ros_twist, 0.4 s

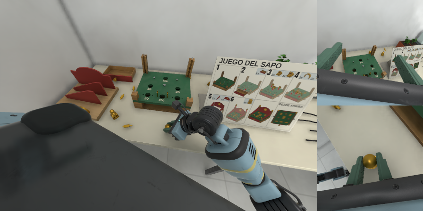R 399 103 56, 3 58 -82, 100 -6 0, 25. L 356 302 536, 95 -13 -29, -13 -99 2, 110. Base. Camera 181 36 503, 55 29 -78, 47 -88 0

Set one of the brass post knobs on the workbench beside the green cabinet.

right_twist: {linear: {x: 0.162, y: -0.141, z: 0.001}, angular: {x: 0.00, y: 0.01, z: -0.18}}
right_gripper: {position: 0.000}
left_twist: {linear: {x: 0.000, y: 0.000, z: 0.000}, angular: {x: 0.00, y: 0.00, z: 0.00}}
left_gripper: {position: 0.110}
cmd_vel: {linear: {x: 0.000, y: 0.000}, angular: {z: 0.000}}
